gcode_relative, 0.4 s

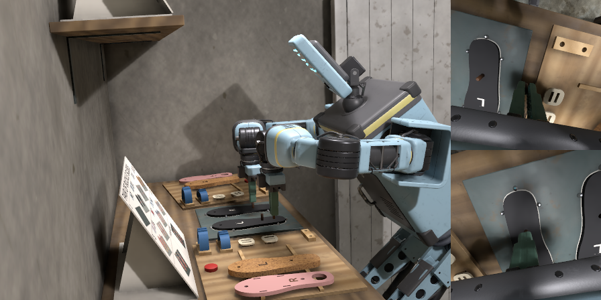R 467 -95 52, 1 0 -100, 0 100 0, 0. L 450 131 76, 0 0 -100, 0 100 0, 6. Base. Camera 793 1574 559, -14 -97 -19, -99 16 -6

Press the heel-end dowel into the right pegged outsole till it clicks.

T1 G91 G1 X-1.5 Y-2.7 Z11.4 A0.0 B0.0 C0.0 S0.2
T2 G91 G1 X7.6 Y-4.2 Z-0.3 A0.0 B0.0 C0.0 S0.0
